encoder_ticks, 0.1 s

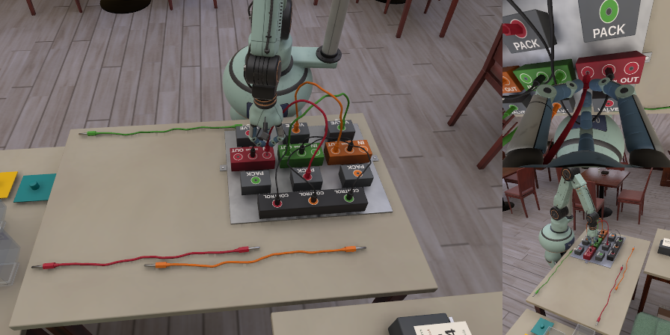R joints 4 11 136 10 29 108, 305 -4 110, -4 8 -100, -52 -85 -5, 12, tips 0 -14 146, 12 7 146, -12 7 146. Torso joints 283. Base. Camera 1067 -35 884, -65 -1 -76, -3 100 1
2093,2170,3591,2159,2382,3282,12,0,-14,146,12,7,146,-12,7,146,283,0,0,2048

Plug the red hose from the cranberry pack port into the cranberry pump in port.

2054,2162,3612,2051,2336,3417,17,0,-17,146,14,7,146,-14,8,146,283,0,0,2048
